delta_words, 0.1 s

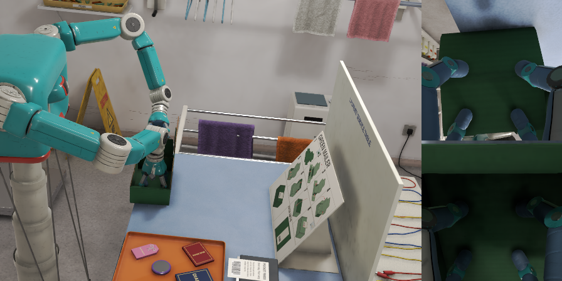R -111 1072 1528, 0 100 0, -71 0 71, 67, tips 0 -40 123, 40 0 123, 0 41 123, -41 0 123. L -119 994 1709, 2 57 -82, 76 52 39, 67, tips 0 40 123, 39 0 123, 0 -41 124, -40 0 123. Base. Camera 1087, 4 49 87, 100 -9 0

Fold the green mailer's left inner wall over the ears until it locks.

R left 1 down 15 near 2 tipnear 1 open 9t500501500i496500501m500508502r502500501 L right 1 down 1 tipaway 0 open 1t500500500i500500500m500500500r500500500 B500500500
